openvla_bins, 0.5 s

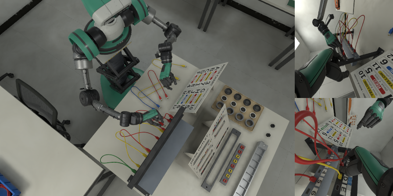R 75 141 1047, 69 61 39, 57 -79 24, 1, tips 16 36 124, 16 59 125, 7 45 63, -10 43 56, -22 41 51. L 148 -72 1089, 63 70 35, 64 -72 27, 15, tips 15 -26 124, 15 -68 125, 6 -43 74, -10 -40 66, -21 -39 60. Base. Camera 1310, 0 -36 -93

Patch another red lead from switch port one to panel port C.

135 132 124 122 121 138 0 128 128 128 128 128 128 128 128 128 128 128 128 128 128 128 128 128 128 128 128 128 40 128 128 128 128 128 128 128 128 128 128 128 128 128 128 128 128 128 128
